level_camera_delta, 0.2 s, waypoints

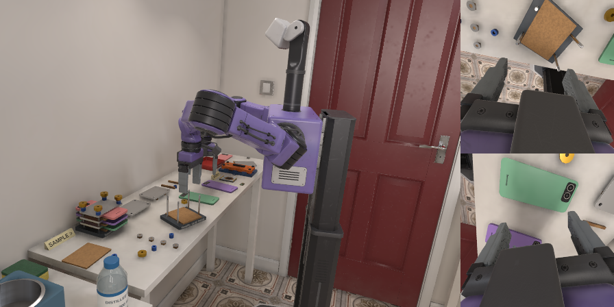R -91 454 1329, -1 100 -1, -99 -1 -12, 93. L -112 418 1075, 0 100 -1, 34 1 94, 90. Base. Camera 566, 2 27 96, 100 -6 0

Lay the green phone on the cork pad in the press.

R518507582500530499500 L510508580501500500500 B500500500
